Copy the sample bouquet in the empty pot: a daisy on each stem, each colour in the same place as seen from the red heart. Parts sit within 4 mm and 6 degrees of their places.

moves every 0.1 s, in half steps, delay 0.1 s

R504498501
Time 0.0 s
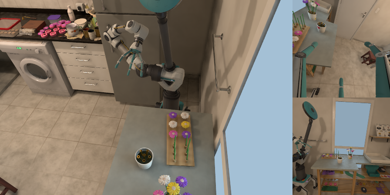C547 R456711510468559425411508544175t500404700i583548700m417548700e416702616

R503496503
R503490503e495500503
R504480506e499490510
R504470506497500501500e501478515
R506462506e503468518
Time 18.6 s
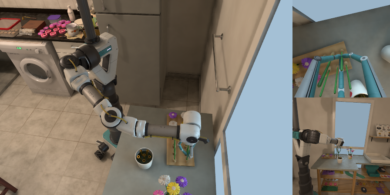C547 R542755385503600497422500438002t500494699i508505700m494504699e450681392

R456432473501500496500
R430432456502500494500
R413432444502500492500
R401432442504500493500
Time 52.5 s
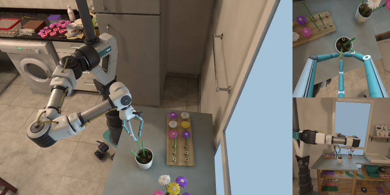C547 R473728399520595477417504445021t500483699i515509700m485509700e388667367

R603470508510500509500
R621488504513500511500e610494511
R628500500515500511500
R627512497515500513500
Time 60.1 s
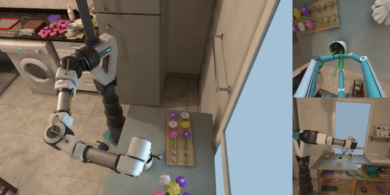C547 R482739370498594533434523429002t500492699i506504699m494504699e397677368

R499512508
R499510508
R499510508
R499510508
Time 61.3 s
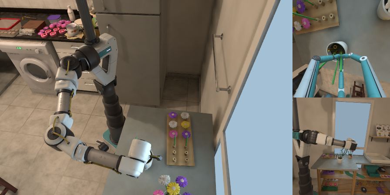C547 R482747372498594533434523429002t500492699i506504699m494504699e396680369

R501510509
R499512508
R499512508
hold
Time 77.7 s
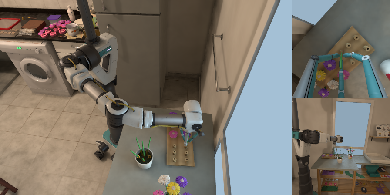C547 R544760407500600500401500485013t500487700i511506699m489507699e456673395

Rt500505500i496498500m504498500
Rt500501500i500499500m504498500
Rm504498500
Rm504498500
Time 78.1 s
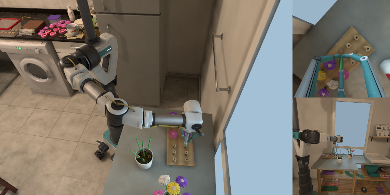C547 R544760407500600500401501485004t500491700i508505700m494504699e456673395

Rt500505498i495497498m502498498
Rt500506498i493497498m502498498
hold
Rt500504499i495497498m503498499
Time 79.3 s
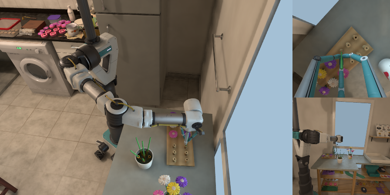C547 R544755406501600500401501485002t500493699i508505699m496503699e455669394

R457412477503500511500
R433424461506500515500
R416436449506500519500
R405450444508500521500
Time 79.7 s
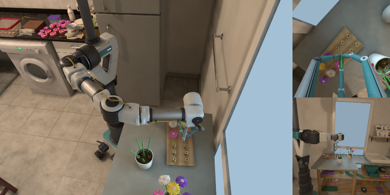C547 R536741402494600502401495485002t500493699i508505699m496503699e450662389

R402460440507500523500
R399472442507500523500
R398482439507500523500
R399490442508500521500
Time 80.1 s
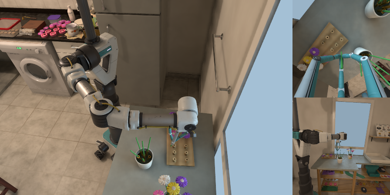C547 R520735392483598506402484485002t500493699i508505699m496503699e443660384

R402498447506500519500
R413508457505498516500
R430514469503500511500
R453518483502500507500
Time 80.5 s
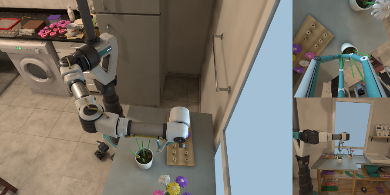C547 R501734382471595510405473483002t500493699i508505699m496503699e432661377

R473516493501500504500
R487510500
hold
hold
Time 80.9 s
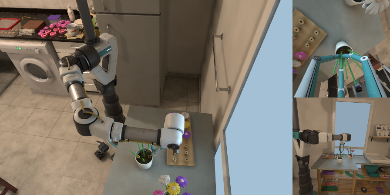C547 R496737380469595510406471483002t500493699i508505699m496503699e429662376

hold
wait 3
R498500506496500499500
R497502510493498496500t500504499i493495497
R494504511491498495500
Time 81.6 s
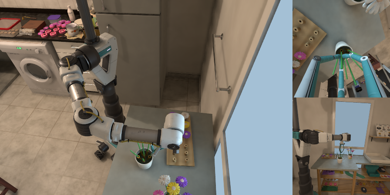C547 R496737380469595510406471483002t500493699i508505699m496503699e429662376

R494508511
R494510506
R494512504
R495512503
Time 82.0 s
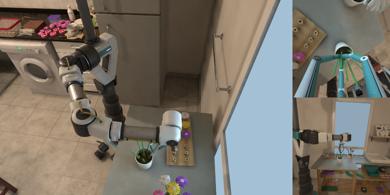C547 R495739381471596506405472483002t500492699i507505699m496503699e427662375

R494512504
R496510505
R496510505
R496510505
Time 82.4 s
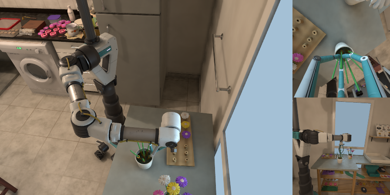C547 R494742381471596506405472483002t500492699i507505699m496503699e426663374

R494512504
R494512504
R494512504
R494510504
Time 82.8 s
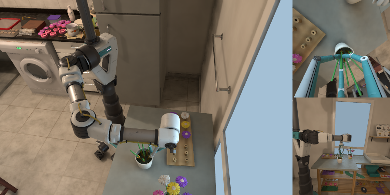C547 R494744381471596506405472483002t500492699i507505699m496503699e426664374

R496510505
R496510505
R496512505
R494512504
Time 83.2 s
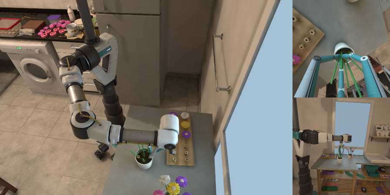C547 R493746381471595506405472483002t500492699i507505699m496503699e425665374

R494512504
R494510504
R496508505
hold
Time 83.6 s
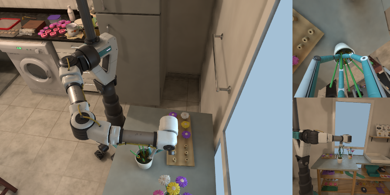C547 R492749382471596506405472483002t500492699i507505699m496503699e425666374

R499498504t500506498i492494497m505499499
hold
hold
Rm505498498
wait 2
R501496503t500505498i493495497m504498498
Rt500502499i497498499m502499499
R501494503t500499500i501500500m499500500
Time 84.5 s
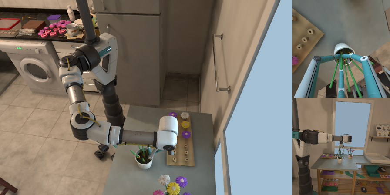C547 R492749382471595506405472483001t500493699i507505699m496503699e425666374

R501492503t500499500i501500500m499501500
R503482503t500498500i501501500m499501500
R508468502t500498500i502501500m498501500
R517442499t500496500i504502500m496503500
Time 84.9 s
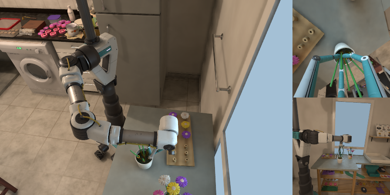C547 R493746381471595506405472483006t500490699i509506700m494504699e425665374

R524418497t500493500i506503500m492505500
R530406499i504502500m493504501
R532410504498500499500t500498500i501500500m496501501
R544430521499500497500t500495500i504502500m494502500
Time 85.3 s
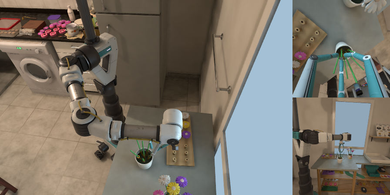C547 R497732381471596506405473483020t500483699i514509700m486508700e429659376

R561454539497500495500t500490500i509505500m491505500
R577484561497500491500t500485500i513507500m487508500
R588506577496500486500t500484500i514508500m485509500
R590526586497500484500t500488500i511506500m489506500
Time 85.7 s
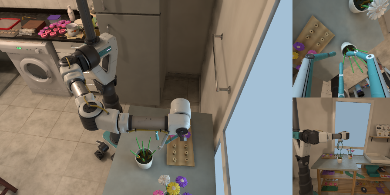C547 R510728389476597505404477484052t500467700i528516700m472516700e438657381

R589538588497500482500
R585548587495500482500
R583554586495500482500
R580556585496500480500
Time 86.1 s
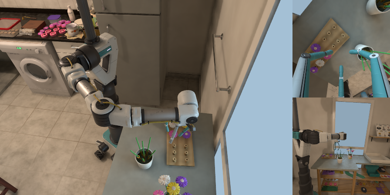C547 R526736404486599503402486484065t500461700i534519700m467519700e448661387

R578560584496500480500
R574564581495500482500
R570566575497500484500
R559564564497500489500
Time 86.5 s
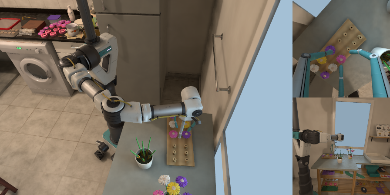C547 R538746416495600501401495484065t500461700i534519700m467519700e454665393

R545556550499500491500
R527544532
R515530520499500496500
R506516508
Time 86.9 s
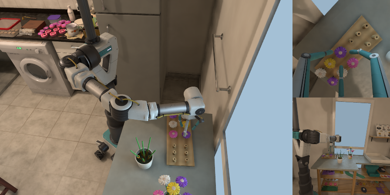C547 R546756424499600500401499484065t500461700i534519700m467519700e461672400

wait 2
R499498504
hold
R499500504
R499510502
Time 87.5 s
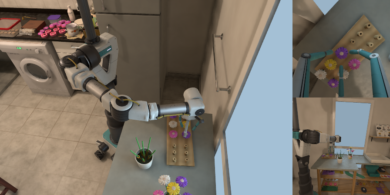C547 R546757424500600500401500484065t500461700i534519700m467519700e461672400

R499522502
R499540502
R499550504
R499546504
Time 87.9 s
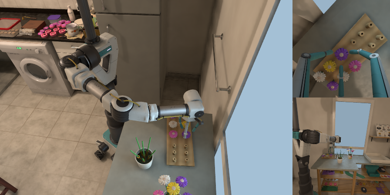C547 R546761424500600500401500484065t500461700i534519700m467519700e461674401

R501532503
hold
R499506502
hold
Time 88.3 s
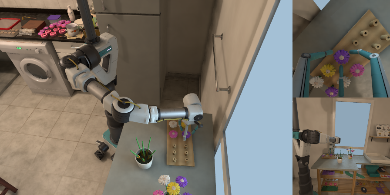C547 R546767424500600500401500484065t500461700i534519700m467519700e461678402

Rt500503500i497499500m503499500
Rt500505500i496497500m504498500
Rt500505500i496497500m504497500
Rt500505500i495497500m504497500
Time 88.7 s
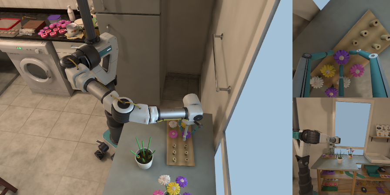C547 R546767424500600500401500484056t500466700i530517700m470517700e461678402

Rt500505500i495498500m505497500
Rt500501500i499500500m505498500
Rt500503499i496498499m504498499
Rt500508498i489494497m509495497
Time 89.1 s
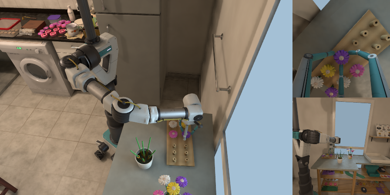C547 R546767424500600500401500484053t500467700i529517700m472516700e461678402

Rt500513497i483490495m515491495
Rt500513497i483490495m516491495
Rm516491496
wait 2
R499486504
R499470504
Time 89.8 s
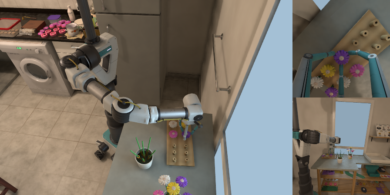C547 R546767424500600500401500484050t500469699i528516699m473515699e461678402

R497442503
R489418501501500498500
R469402498501502496500
R446396493502502494500
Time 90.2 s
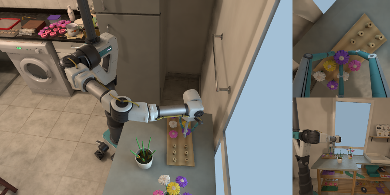C547 R545755424501600500401501484050t500469699i528516699m473515699e459671398

R420404488504504495500
R403414483504504493500
R391428479505506491500
R388434476505506491500
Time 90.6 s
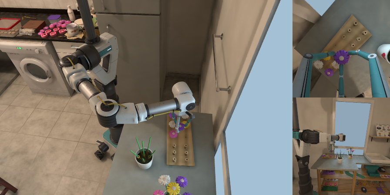C547 R532742421506600502401506487050t500469699i528516699m473515699e448665388

R384444475505506491500e374476429
R383450470506506489500e369478438
R383454466506508489500
R382458461506508489500
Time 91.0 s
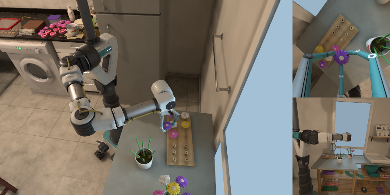C547 R513732416513599504401513491050t500469699i528516699m473515699e427661375

R381462457506508489500
R383466451506506489500
R385468448506506489500
R388472444506506489500
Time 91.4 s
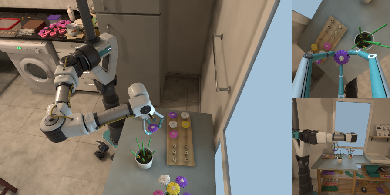C547 R490725406522597507403522496050t500469699i528516699m473515699e394660367

R390476439505506491500
R391480435505506491500
R396484432504506493500
R403488435504504493500
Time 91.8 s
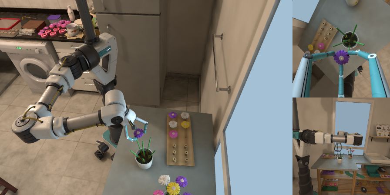C547 R472721395528596509404528501050t500469699i528516699m473515699e366661369

R418496442502504494500
R436502452
R459508465
R477512480
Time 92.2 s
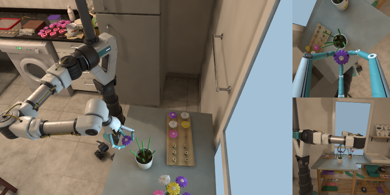C547 R460721385531595510405531503050t500469699i528516699m473515699e350661375

hold
R498504499500500500500
hold
hold
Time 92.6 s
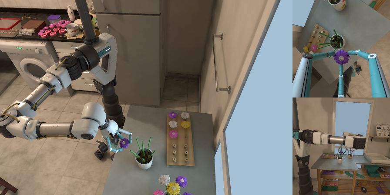C547 R459723384531595510405531503050t500469699i528516699m473515699e348662375

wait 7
R501498504
hold
hold
R501498503
R505498497
R506498494
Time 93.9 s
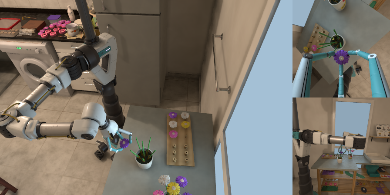C547 R459723383531595510405531503050t500469699i528516699m473515699e348662375

R509500492501500498500
R509500492
R507500492t500511498i483490496m517492496
R507500492
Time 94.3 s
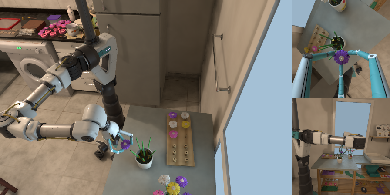C547 R460723382532594510405531503050t500469699i528516699m473515699e349662375

R507502492
R508502494
R508504494
R508504494
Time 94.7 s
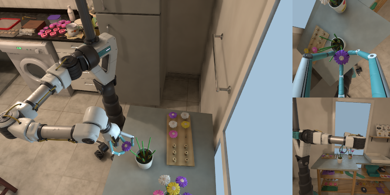C547 R462724380532594510405532503050t500469699i529516699m474516699e351662374

R508504494501500498500
R508506496
R507508498
R506510502i482491496m515491496
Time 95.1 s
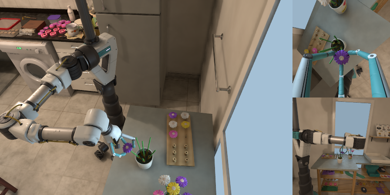C547 R463726378532594511405532503050t500469699i529516699m474516699e351663374

R505510504
R504510506e496496501
R504510506
R504510506
